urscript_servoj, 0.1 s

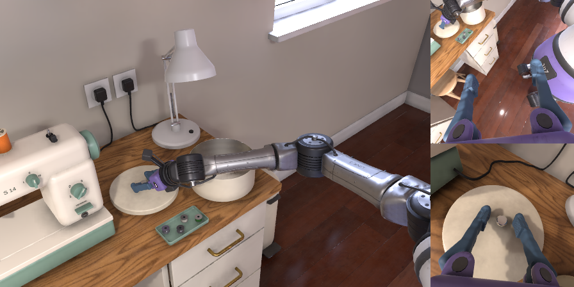R joints 73 55 -74 71 -144 51 58, 717 -530 787, 74 -36 -57, -44 -90 0, 45. L joints 77 30 -38 107 -66 89 -9, 394 52 1026, -15 -76 -63, -99 8 14, 100. Torso joints 37. Camera 424 331 1566, 8 -80 -59, -100 -9 -1
servoj([1.2712, 0.9568, -1.2935, 1.2399, -2.5098, 0.8815, 1.0109]) # right
rq_move(141) # right
servoj([1.3508, 0.5280, -0.6688, 1.8618, -1.1529, 1.5558, -0.1593]) # left
rq_move(0) # left
set_torso([0.037])

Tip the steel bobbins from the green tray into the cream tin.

servoj([1.2806, 0.9627, -1.2891, 1.2537, -2.5033, 0.8972, 1.0047]) # right
servoj([1.3508, 0.5286, -0.6683, 1.8627, -1.1526, 1.5557, -0.1591]) # left
